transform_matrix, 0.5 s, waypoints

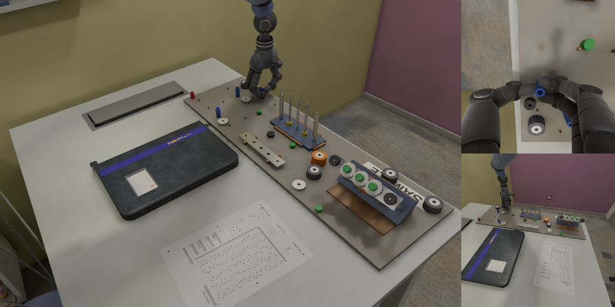R 874 -599 31, -2 2 -100, -76 64 3, 3, tips 0 -15 159, 15 10 161, -15 10 161. Base. Camera -230 -836 705, 72 25 -65, 27 -96 -7
matrix: -0.645 -0.764 -0.023 0.874 -0.764 0.645 0.024 -0.599 -0.004 0.033 -0.999 0.031; gripper: 0.003; thumb: 0.000 -0.015 0.159; index: 0.015 0.010 0.161; middle: -0.015 0.010 0.161
base: 0.000 0.000 0.000

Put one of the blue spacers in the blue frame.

matrix: -0.645 -0.764 -0.023 0.870 -0.764 0.645 0.024 -0.605 -0.003 0.033 -0.999 0.051; gripper: 0.000; thumb: 0.000 -0.013 0.157; index: 0.015 0.009 0.159; middle: -0.015 0.009 0.159
